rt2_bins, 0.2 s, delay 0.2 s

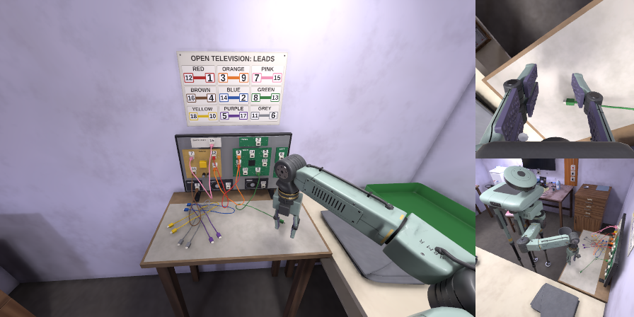R 636 -198 86, -2 -7 -100, 54 84 -7, 46. Base. Head -3 27. Camera 247 -5 566, 89 -5 -45, -5 -100 0

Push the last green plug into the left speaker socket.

0 127 128 120 126 129 141 158 128 128 128 128 128
